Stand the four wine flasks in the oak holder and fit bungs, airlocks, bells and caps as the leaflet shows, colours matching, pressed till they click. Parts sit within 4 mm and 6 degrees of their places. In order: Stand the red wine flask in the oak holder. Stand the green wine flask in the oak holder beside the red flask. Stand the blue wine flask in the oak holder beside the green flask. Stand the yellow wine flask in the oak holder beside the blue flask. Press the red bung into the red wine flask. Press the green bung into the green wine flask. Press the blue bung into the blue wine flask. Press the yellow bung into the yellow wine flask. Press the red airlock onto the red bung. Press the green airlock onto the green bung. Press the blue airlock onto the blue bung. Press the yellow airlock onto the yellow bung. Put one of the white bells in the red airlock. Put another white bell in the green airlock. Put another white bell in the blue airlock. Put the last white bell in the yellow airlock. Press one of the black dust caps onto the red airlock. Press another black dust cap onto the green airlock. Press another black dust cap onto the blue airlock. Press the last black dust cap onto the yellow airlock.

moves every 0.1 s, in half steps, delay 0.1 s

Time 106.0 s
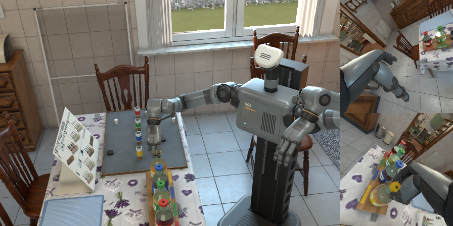C532 R476777607499600500492500400026t516523623i525565624m506565623r486543556e506769706 L601717521500600500578500562096t517513622i529394623m506393625r482393621e698707561

R500504500t503526492i499487496m500489496
R499498498500500500500t501509498i500495499m500496499
R499498498t500499500i500501500m500501500
Rt500499500
R500498500t500499500i500502500m500502500
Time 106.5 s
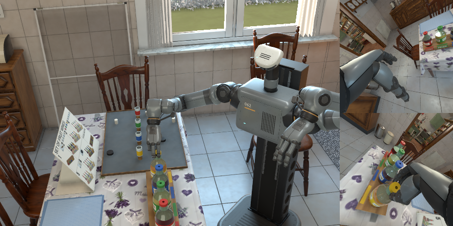C532 R476777607499600500492500400030t516520623i525567624m506566623r486543556e505769705 L600717521500600500578500562096t517513622i529394623m506393625r482393621e698707561

R500492500t500499500i500502500m500502500
R500476500t500497500i501506500m500506500r500499502
R498462501t501492500i501511500m500512501r500499505
R484462509500502500500t501488500i501515500m500516501r500499505
R464472522500506500500t501487500i501516500m500516501r500499505
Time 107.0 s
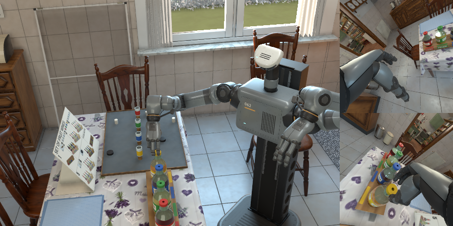C532 R474771608499600500491500400050t517512623i526579625m506579624r487542560e504766704 L600717521500600500578500562096t517513622i529394623m506393625r482393621e698707561

R438478541500514500500t500492500r500499505e500494507
R422484559502520499500r500499505e504494515
R415492574502524499500m500502500e508492527
R417500585500528500500
R425510594500530500500
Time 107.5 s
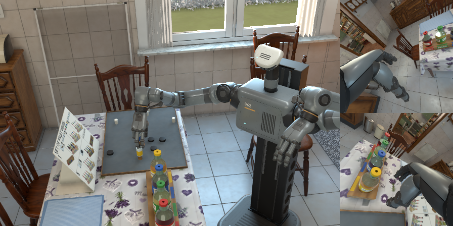C532 R454767625500600500473500404069t517504623i527589625m506589625r487541566e505764710 L600717521500600500578500562096t517513622i529394623m506393625r482393621e698707561

R436516601501532502500
R445522607501534502500
R455526606501534502500
R463530610502534499500
R471534612502534499500
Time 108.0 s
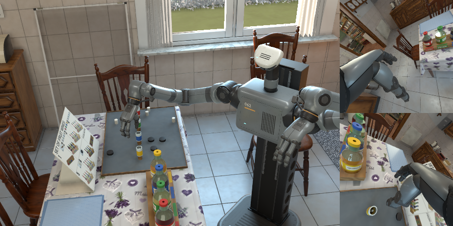C532 R440773653500600500444500417069t517504623i527589625m506589625r487541566e514768721 L600717521500600500578500562096t517513622i529394623m506393625r482393621e698707561

R478536614503536500500
R483534613503538500500
R485532614500538500500
R490534613500536500500
R494534615502536499500
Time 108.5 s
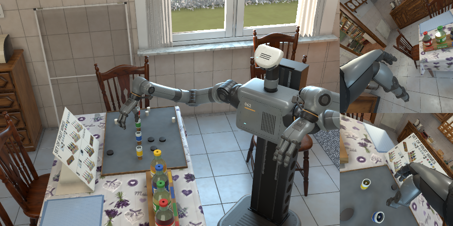C532 R436782684500600500419500441069t517504623i527589625m506589625r487541566e528775730 L600717521500600500578500562096t517513622i529394623m506393625r482393621e698707561

R495534614502536499500
R498532614503536500500
R499532616503534500500
R499532616500532500500
R502532616500532500500
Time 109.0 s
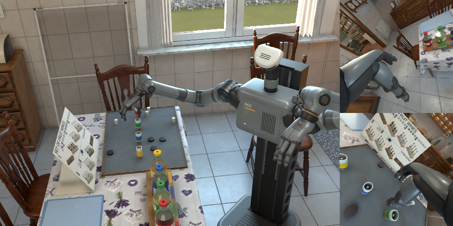C532 R435791716500600500405500470069t517504623i527589625m506589625r487541566e538779734 L600717521500600500578500562096t517513622i529394623m506393625r482393621e698707561

R502528616502532499500
R502528616502530499500
R502526616501528502500
R504526615501526502500
R504524605502522499500
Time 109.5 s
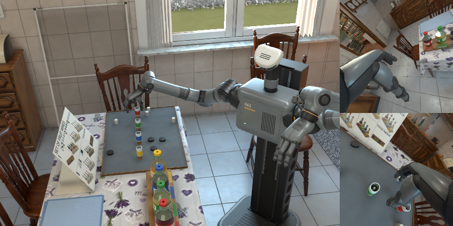C532 R436797745500600499400500495069t517504623i527589625m506589625r487541566e543780737 L600717521500600500578500562096t517513622i529394623m506393625r482393621e698707561

R504522592502518499500
R502516569501512502500
R502512546501508502500
R501508524
hold
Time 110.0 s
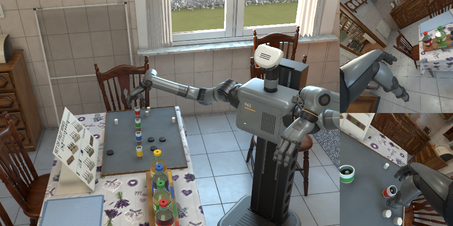C532 R436802764500600499400500508069t517504623i527589625m506589625r487541566e543778738 L600717521500600500578500562096t517513622i529394623m506393625r482393621e698707561

hold
hold
hold
hold
hold
R500514500t500507500i499494500m500494500
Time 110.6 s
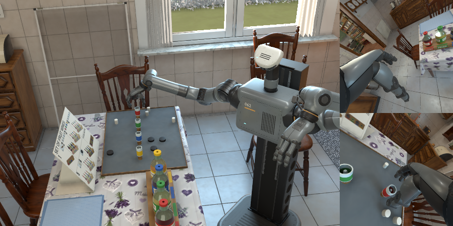C532 R436803764500600500400500508069t517504623i527589625m506589625r487541566e543778738 L600717521500600500578500562096t517513622i529394623m506393625r482393621e698707561

R500528500t500513500i499488500m500489500
R500532500t500513500i499487500m500488500
R500528500t500511500i499488500m500488500
R501522502t500510500i499488500m500487500
R501514502t500509500i499488500m500487500
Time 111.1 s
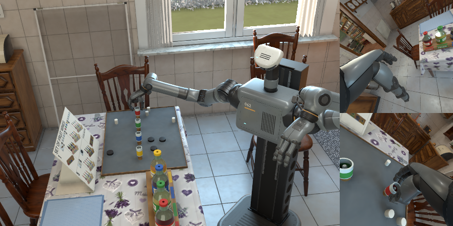C532 R436810765500600500400500508034t517521623i526571625m506572625r487541566e543780737 L600717521500600500578500562096t517513622i529394623m506393625r482393621e698707561

R500506500t500509500i500495500m500494500
Rt500506500m500497500
Rt501511497i500494498m500494497r500500499
Rt503523492i499486496m500487494r500500497
Rt503524492i499486496m500487494
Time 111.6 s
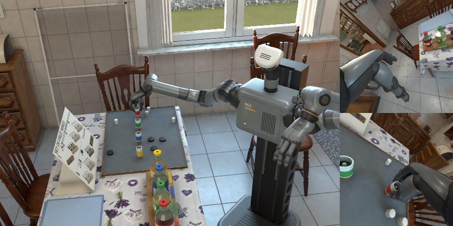C532 R436811765500600500400500508023t517526623i525566624m506565624r487541565e543780737 L600717521500600500578500562096t517513622i529394623m506393625r482393621e698707561

Ri499485496m500486495r500500497
R500496500m500487495r500500497
R500480500r500500497
R499462498i499487496r500500497
R497458490t502522493m500489496r500500497
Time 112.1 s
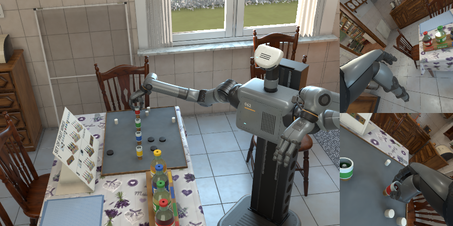C532 R436806764500600500400500508023t517526623i525565625m506564624r487541560e543779737 L600717521500600500578500562096t517513622i529394623m506393625r482393621e698707561

R493464478500498500500t502521494i499488497
R484466449500492500500r500501498
R473470420500490500500t503520494m500490496
R469470398500488500500i499489496r500501499
R470466387500484500500t502519494r500501499e474492489
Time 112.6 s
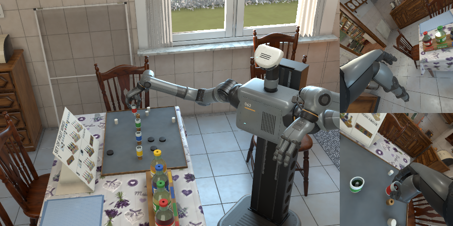C532 R431798748500600500400500501023t517525623i525565625m506564625r487542557e539778736 L600717521500600500578500562096t517513622i529394623m506393625r482393621e698707561

R472464383500482500500t502521494i499488496m500489496r500501499
R478464384500482500500t503524492i499487496m500488495
R481464382500482500500t503527492i499486496m500487495
R484464382500480500500t504528490i499485495m500486494
R488462381498478501500
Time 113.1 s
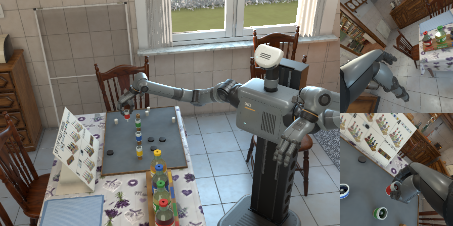C532 R425788716500600501401500483022t516526623i525565625m506564625r486543557e530776732 L600717521500600500578500562096t517513622i529394623m506393625r482393621e698706562

R493464380497480500500t504527491m500487494
R495464381499480498500t503520494i499488497m500490496
R499464383500478500500t502518495i499489497m500491496
R505464381498478501500e464480479
R510466380498478501500t502519495
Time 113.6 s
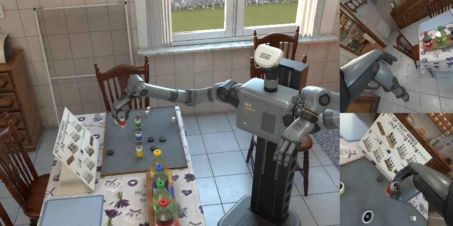C532 R424778683500600501407500464023t517525623i525565625m506564625r486543557e520771725 L600717521500600500578500562096t517513622i529394623m506393625r482393621e698707561

R514466382498478501500
R517466380497478500500t502522493i499487496m500489496
R521468379499478498500t502521494i499488496m500490496
R525470381500478500500t502523493
R529472383498478501500t503525492i499486496m500488495
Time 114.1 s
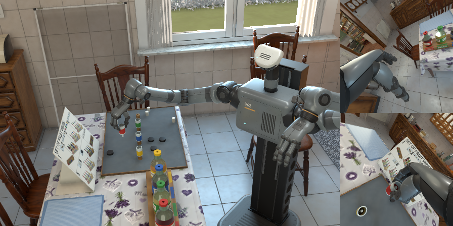C532 R429770651500600501416501446023t516525623i525565625m506564625r486543557e509765716 L600717521500600500578500562096t517513622i529394623m506393625r482393621e698707561

R533472380498478501500t503527491i499486495m500487495
R537474382497478500500
R538474384497478500500
R541478384498480501500
R544478382498480501500
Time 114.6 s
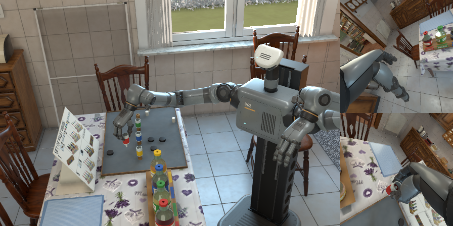C532 R439763619500600501428501430022t516526623i525565624m506564625r486543557e500760700 L600717521500600500578500562096t517513622i529394623m506393625r482393621e698707561

R546480385497480500500
R547482387497480500500
R550484387498482501500
R551486389498482501500
R555486386498482501500t504526492i499486496
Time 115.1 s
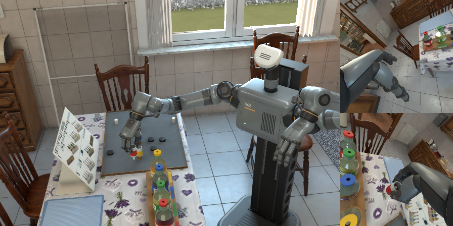C532 R452758588500600501442500419022t516526623i525565624m506564625r486543557e495757679 L600717521500600500578500562096t517513622i529394623m506393625r482393621e698707561

R555488386500484500500
R556490388499484498500
R559492388497484500500
R560494390498486501500t504524492m500488495
R560496390498486501500
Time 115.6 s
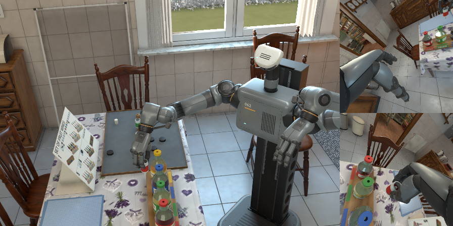C532 R467756557500600501455501411023t517525623i525565625m506564625r486543557e498752654 L600717521500600500578500562096t517513622i529394623m506393625r482393621e698707561

R559498393498488501500
R559500395498490501500
R552502406498490501500
R544504422498492501500
R531508444498494501500
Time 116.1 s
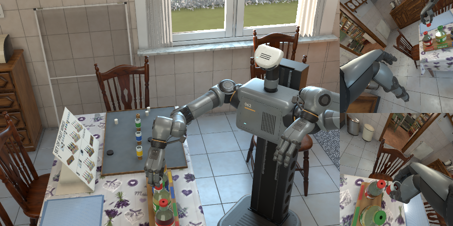C532 R481756530499600501464501407022t517526623i525565625m506564625r486543557e508745633 L600717521500600500578500562096t517513622i529394623m506393625r482393621e698707561

R518512467
R508510484
hold
Rt502524492m500489495
hold
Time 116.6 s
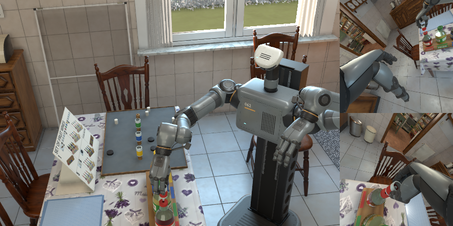C532 R484758526499600500465500406022t517526623i525565625m506564625r486543557e511744629 L600717521500600500578500562096t517513622i529394623m506393625r482393621e698707561

hold
R496506501498500497500t503532488i499482494m500485493
R494512502495500494500t503526492i499486495m500488495
R494516502t503524492
R498518501
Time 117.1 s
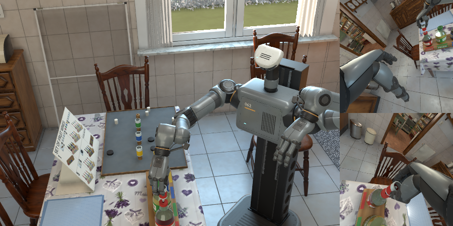C532 R483760526502600498465499406022t516525623i525565625m506564625r486543557e510746630 L600717521500600500578500562096t517513622i529394623m506393625r482393621e698707561

R500528500t503525492i499487496
R502536499
R500534500
R501526502
R500522503t504527491i499486495
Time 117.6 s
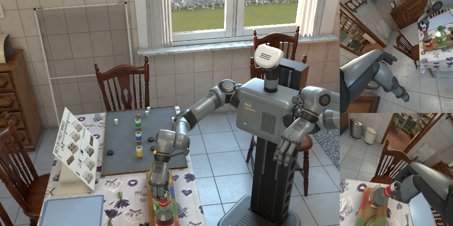C532 R483766526501600497465498406022t516525623i525565625m506564625r486543557e510750631 L600716521500600500578500562096t517513622i529394623m506393625r482393621e698707561

R498526501t504530489i499484494m500486494
R497528500t504533488i499482494m500484494
Rt505534487m500484493
R497516500t504534487m500483492
R497506500
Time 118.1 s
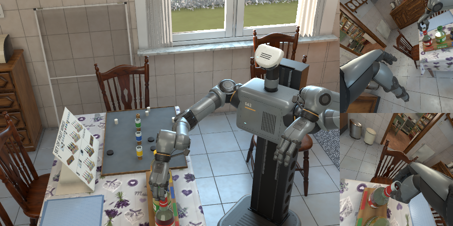C532 R483766526501600497465498406022t516526623i525565625m506564625r486543557e510751632 L601716522500600500578500562096t517513622i529394623m506393625r482393621e698707561

hold
R498506501
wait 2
R500502500t503526491i499486495m500487494
R500500500500500500500t501509498i500495499m500495499
R500498500t500499500i500501500m500501500
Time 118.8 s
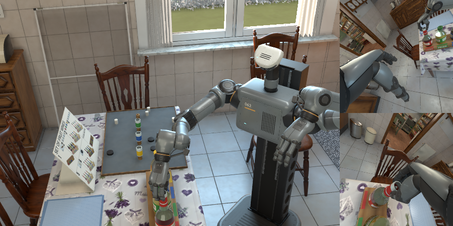C532 R483766526502600498465499406023t516525623i525565625m506564625r486543557e510750631 L600717521500600500578500562096t517513622i529394623m506393625r482393621e698707561

Rt500499500
R501498502t500499500i500502500m500502500
R501492502t500499500i500502500m500502500
R498472501t500495500i501505500m500506500r500499502e496478501
R497452502t501491500i501511500m500513499r500499505e498470497
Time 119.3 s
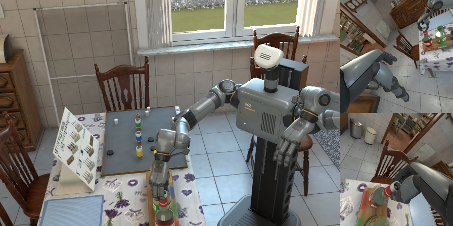C532 R483764526502600498465499406030t516522623i526569625m506569625r487542557e510748631 L600717521500600500578500562096t517513622i529394623m506393625r482393621e698707561

R493452510t501487500i501514500m500516499r500499505e496476501
R484464522499502498500t501484500i502516500m500516500r500499506
R463476548500506500500t500489500m500511500r500499505
R445488574500508500500r500499504
R435496594500510500500m500502500
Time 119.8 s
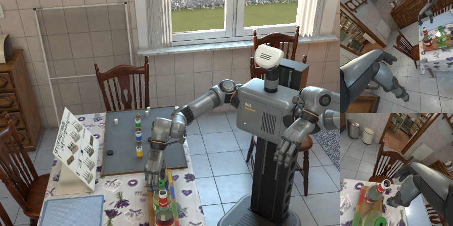C532 R476755536501600497461498408068t517504623i527589625m506589624r487540566e505747638 L601717521500600500578500562096t517513622i529394623m506393625r482393621e698707561

R433500603502512499500
R433504608502512499500
R439508609502514499500
R443510611502516499500
R445512614502516499500e483516593
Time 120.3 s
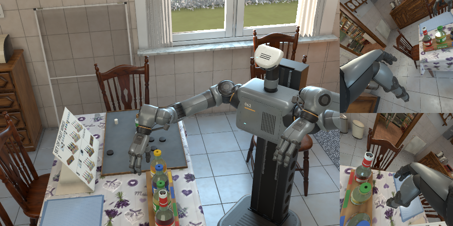C532 R459756565501600497450498413069t517504623i527589625m506590625r487540566e497754660 L600717521500600500578500562096t517513622i529394623m506393625r482393621e698707561

R449514616502516499500
R452516616500518500500
R458518617502518499500
R462520616502518499500
R465522616502520499500
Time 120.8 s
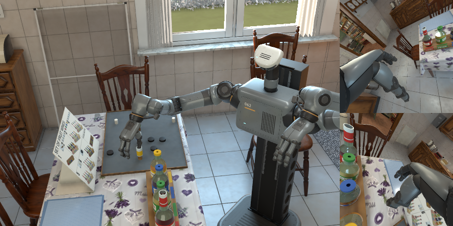C532 R447761596501600497437498423069t517504623i527589625m506590625r487540566e497759686 L600717521500600500578500562096t517513622i529394623m506393625r482393621e698707561

R469524621502520499500
R471524622502520499500
R474526622502522499500
R479528621503522500500
R483530620503522500500
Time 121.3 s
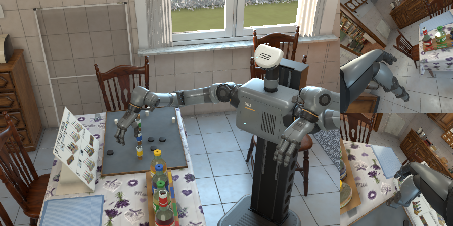C532 R440767629500600497423498436069t517504623i527589625m506590625r487540566e505763710 L600717521500600500578500562096t517513622i529394623m506393625r482393621e698707561

R484532622502522499500
R487534622502522499500
R490536623502522499500
R491538622502522499500
R494540622502522499500
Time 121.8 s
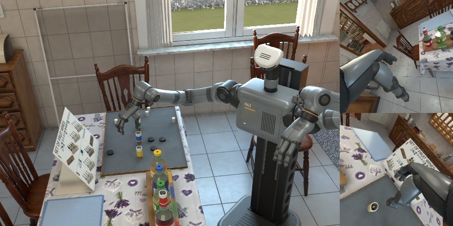C532 R438776662499600498412498453069t517504623i527589625m506590625r487540566e520772725 L600717521500600500578500562096t517513622i529394623m506393625r482393621e698707561

R497540622502522499500
R500542623503520498500
R500544620503520498500
R502546619502520499500
R503546618502520499500
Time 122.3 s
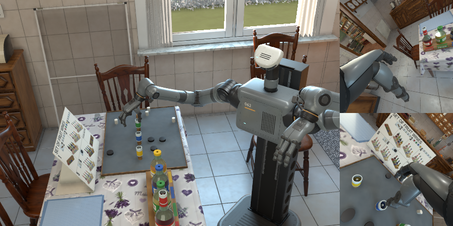C532 R438787694500600499404499470069t517504623i527589625m506590625r487540566e536779733 L600717521500600500578500562096t517513622i529394623m506393625r482393621e698707561

R506546618502518499500
R506546618503516500500
R508546607503514500500
R507542592500512500500
R506534568500510500500
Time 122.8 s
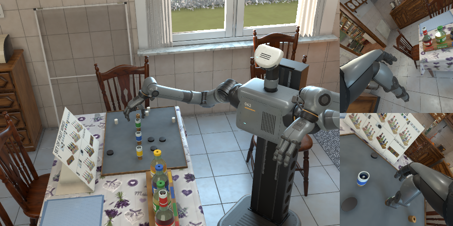C532 R439799724500600499401500484069t517504623i527589625m506590625r487540566e547782737 L600717521500600500578500562096t517513622i529394623m506393625r482393621e698707561

R504526542
R501516522
R500506507500502500500
R500500500
hold
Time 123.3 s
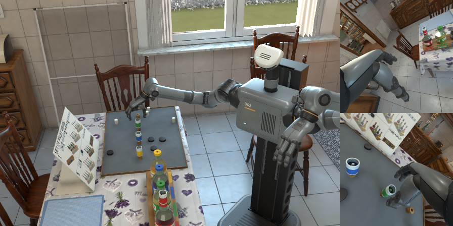C532 R440803730500600499401500487069t517504623i527589625m506590625r487540566e549783737 L600717521500600500578500562096t517513622i529394623m506393625r482393621e698707561

hold
hold
R502514499502500499500t500504500i500498500m500497500
R502526499t500510500i499493500m500492500
R500530500503500500500t500513500i499489500m500488500
R500528500t500512500i499489500m500488500
